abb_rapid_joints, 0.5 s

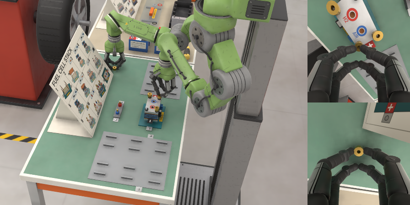R joints 6 6 21 74 136 125 115, 509 -242 14, 1 1 -100, 97 26 1, 15, tips 18 -15 147, 18 16 147, -18 6 143, -18 -8 144. L joints -51 -50 66 93 125 140 -37, 238 4 100, 1 1 -100, 83 -55 0, 5, tips 19 9 145, 18 -12 144, -18 -5 144, -18 5 144. Torso joints 823. Base. Camera 117 1385 1296, 8 -73 -67, -99 -16 5
T_ROB_R: MoveAbsJ [6.1,5.8,20.6,74.3,136.5,125.0,115.0], vmax, fine, tool0;
T_ROB_R: g_MoveTo 15.1;
T_ROB_R: Set_thumb [18.5,-15.1,147.0];
T_ROB_R: Set_index [18.4,16.0,147.0];
T_ROB_R: Set_middle [-18.4,5.9,143.2];
T_ROB_R: Set_ring [-18.4,-8.4,144.0];
T_ROB_L: MoveAbsJ [-51.4,-50.1,65.6,93.5,124.9,140.3,-36.6], vmax, fine, tool0;
T_ROB_L: g_MoveTo 5.0;
T_ROB_L: Set_thumb [19.3,8.8,145.0];
T_ROB_L: Set_index [18.4,-12.2,143.9];
T_ROB_L: Set_middle [-18.4,-5.1,143.8];
T_ROB_L: Set_ring [-18.4,5.4,143.7];
Set_torso [822.8];
Set_base [0.0,0.0,0.0];

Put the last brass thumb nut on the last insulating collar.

T_ROB_R: MoveAbsJ [6.1,6.1,20.5,74.0,136.5,125.1,115.0], vmax, fine, tool0;
T_ROB_R: g_MoveTo 0.0;
T_ROB_R: Set_thumb [18.5,-7.1,144.0];
T_ROB_R: Set_index [18.4,3.8,142.8];
T_ROB_R: Set_middle [-18.4,4.4,143.2];
T_ROB_R: Set_ring [-18.4,-7.0,143.6];
T_ROB_L: MoveAbsJ [-50.5,-52.5,66.2,92.7,129.0,135.6,-54.2], vmax, fine, tool0;
T_ROB_L: g_MoveTo 0.0;
T_ROB_L: Set_thumb [18.6,-5.3,138.0];
T_ROB_L: Set_index [18.4,10.8,134.9];
T_ROB_L: Set_middle [-18.4,12.7,134.1];
T_ROB_L: Set_ring [-18.4,-12.0,134.3];
Set_torso [821.8];
